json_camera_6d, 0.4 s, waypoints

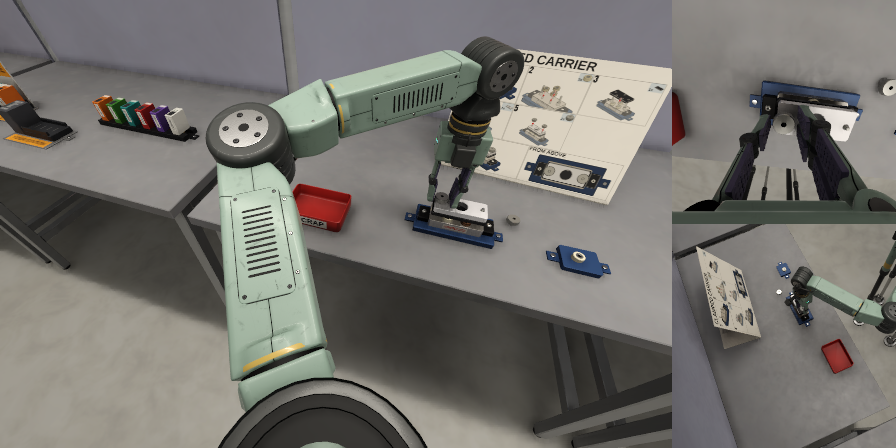R 224 -63 613, 0 68 73, 98 14 -13, 34. Camera 497, 0 -68 -73
{"arm": {"position": [0.224, -0.063, 0.613], "rotation": [0.188, -0.720, 0.668, 0.982, 0.140, -0.126], "gripper": 0.034}}

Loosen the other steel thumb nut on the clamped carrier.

{"arm": {"position": [0.224, -0.063, 0.613], "rotation": [0.886, -0.339, 0.317, 0.464, 0.649, -0.603], "gripper": 0.034}}
